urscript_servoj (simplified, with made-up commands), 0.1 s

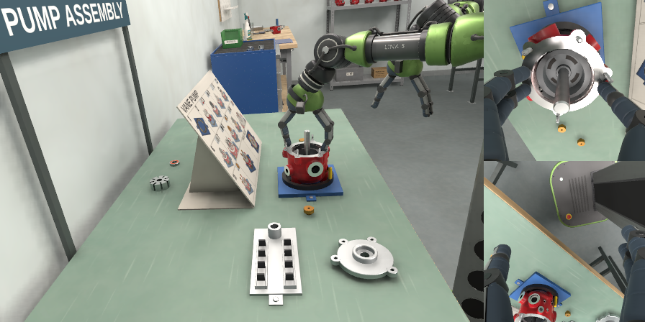R joints -89 -28 123 -40 -98 -88, 154 -25 1003, 0 0 -100, -99 12 0, 126, tips 0 -75 146, 12 74 147, -12 74 147. L joints 0 -34 120 -13 -48 -159, 305 239 965, -1 0 -100, 96 26 -1, 80, tips 0 49 145, 12 -48 147, -12 -48 147. Torso joints 842. Base. Camera -120 1002 1319, 59 -69 -41, -79 -61 -9
right: servoj([-1.5551, -0.4826, 2.1400, -0.7009, -1.7027, -1.5443])
right: rq_move(0)
right: set_thumb([0.000, -0.075, 0.146])
right: set_index([0.012, 0.074, 0.147])
right: set_middle([-0.012, 0.074, 0.147])
left: servoj([-0.0011, -0.5974, 2.0947, -0.2273, -0.8417, -2.7788])
left: rq_move(94)
left: set_thumb([0.000, 0.049, 0.145])
left: set_index([0.012, -0.048, 0.147])
left: set_middle([-0.012, -0.048, 0.147])
set_torso([0.842])
set_base([0.000, 0.000, 0.0000])

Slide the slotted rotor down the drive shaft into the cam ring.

right: set_thumb([0.000, -0.074, 0.146])
left: servoj([-0.0068, -0.6061, 2.1749, -0.2484, -0.9266, -2.7286])
left: rq_move(112)
left: set_thumb([0.000, 0.044, 0.146])
left: set_index([0.012, -0.043, 0.147])
left: set_middle([-0.012, -0.043, 0.147])
set_base([0.000, 0.000, -0.0002])
